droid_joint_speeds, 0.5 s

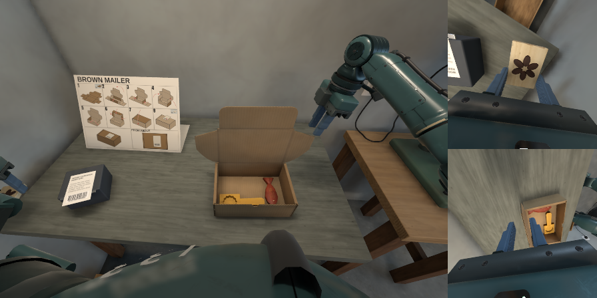R joints 76 16 -56 57 71 -104 -70, 588 -127 241, -6 16 -99, -96 -26 2, 29. L joints 78 100 -106 68 103 -65 -9, 225 712 106, 0 0 -100, -45 89 0, 55. Torso joints 379. Base. Head 15 46. Camera 107 21 588, 67 18 -72, 26 -96 0

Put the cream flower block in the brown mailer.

[0.00, 0.00, 0.00, 0.00, 0.00, 0.00, 0.00, 0.74, -0.03, 0.07, 0.08, 0.32, -0.14, 0.02, 0.26, 0.58, 0.000, 0.000, 0.000, 0.000, 0.00, 0.00]
